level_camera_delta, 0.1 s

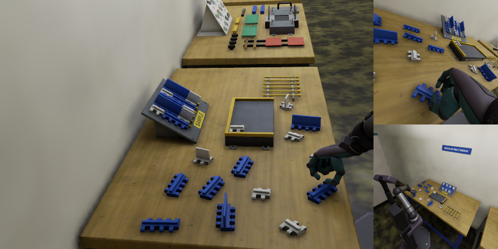R 328 729 1021, -16 98 -13, -63 0 78, 7, tips 18 31 107, 18 63 108, 6 44 74, -10 40 66, -21 39 60. Base. Camera 766, -3 45 89, 100 8 0

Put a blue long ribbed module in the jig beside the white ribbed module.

R499515500500500500499t501500500i501499500m500500499r500500499l500500500
